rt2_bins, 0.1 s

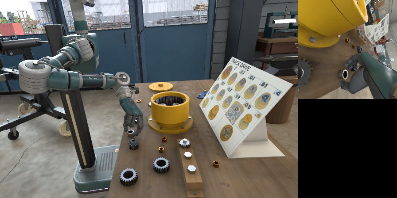R 276 -503 27, -30 -28 -91, 69 -72 -1, 41, tips 15 20 124, 24 76 126, 6 75 125, -10 40 66, -21 39 59. Base. Camera 294 -1157 453, 10 91 -40, 99 -13 -6

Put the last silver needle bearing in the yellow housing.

0 128 128 126 128 128 128 139 128 128 128 128 128 128 128 128 128 128 128 128 128 128 128 128 128 128
